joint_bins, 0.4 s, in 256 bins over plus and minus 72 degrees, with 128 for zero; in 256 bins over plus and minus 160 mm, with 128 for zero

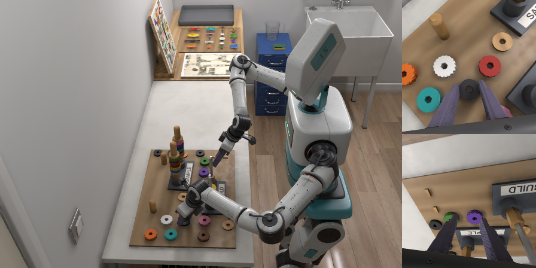R joints 110 15 -111 116 -102 79 -61, 439 -56 96, 41 -12 -90, 29 96 0, 48. L joints 74 52 -81 93 -101 65 1, 566 232 26, 29 -24 -93, -63 -78 0, 42. Torso joints 365. Base. Camera 386 1319 1335, 7 -78 -62, -100 -6 -4

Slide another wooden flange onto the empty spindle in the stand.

125 134 131 116 142 132 133 102 128 128 128 128 128 128 128 65 128 128 128 128
